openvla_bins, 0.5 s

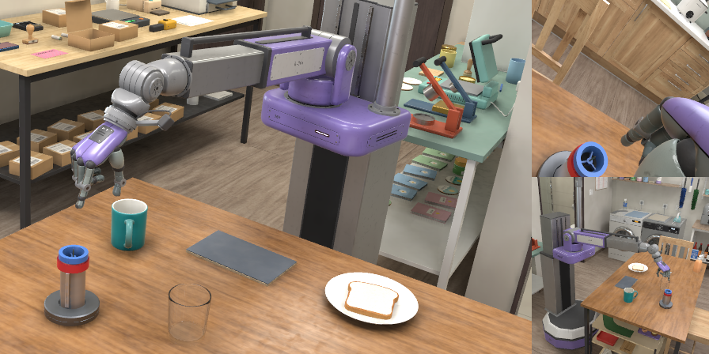R -313 35 1438, -10 91 40, -63 25 -73, 45, tips 15 4 122, 15 91 122, 6 36 87, -9 32 78, -19 32 70. Base. Camera 868, 12 -91 -39

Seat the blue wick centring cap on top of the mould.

done
